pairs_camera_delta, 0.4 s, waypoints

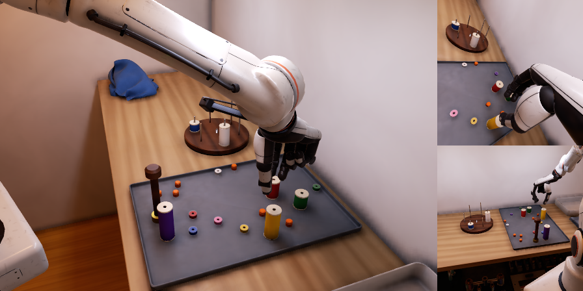R 116 70 747, -1 84 54, 48 -46 74, 39, tips 21 36 177, 34 96 178, 9 97 178, -14 57 94, -31 56 85. Base. Camera 603, 1 -85 -53

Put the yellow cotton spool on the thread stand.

position x=+8 y=+42 z=-9 rotation rx=-0.7 ry=+0.5 rz=+0.7 grip=-1 thumb thumb_x=+0 thumb_y=+0 thumb_z=+0 index index_x=+0 index_y=+1 index_z=+0 middle middle_x=+0 middle_y=+0 middle_z=+0 ring ring_x=+0 ring_y=+0 ring_z=+0 little little_x=+0 little_y=+0 little_z=-1 | base forward=+0 left=+0 turn_left=+0.0
